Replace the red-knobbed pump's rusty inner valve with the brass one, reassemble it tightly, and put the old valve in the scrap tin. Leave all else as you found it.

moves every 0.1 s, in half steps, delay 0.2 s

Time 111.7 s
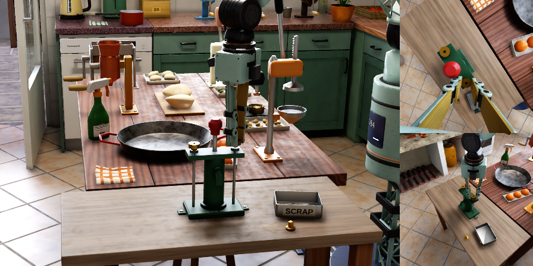C518 R522644686500600500551500586029e590484747

R500500500500414500500
R500500500500416500500
R500500500500416500500
R500500500500416500500
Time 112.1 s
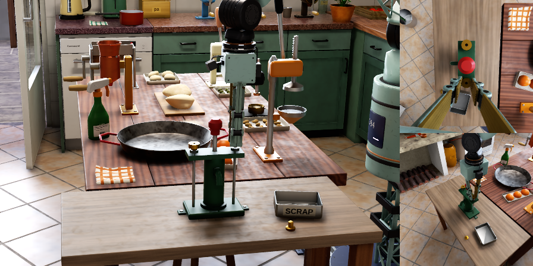C518 R522644686500600500493500600029e590484747

R500500500500416500500
R500500500500422500513
R500500500500452500500
R500500500500490500500
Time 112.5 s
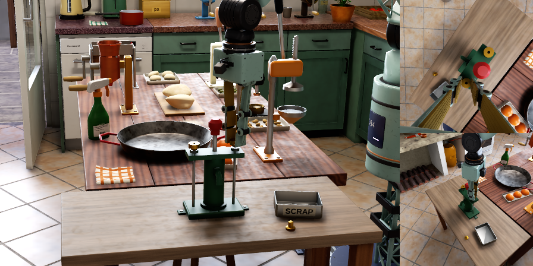C518 R522644686500600500436500577029e590484747

R500500500500536500500
R500500500500568500500
R500500500500582500500
R500500500500586500500
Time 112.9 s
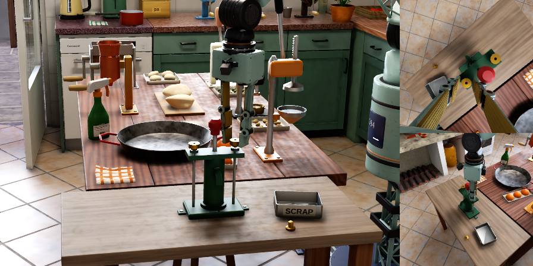C518 R522644686500600500419500559042e590484747

R500500500500586500500
R500500500500584500500
R500500500500584500500
R500500500500584500500
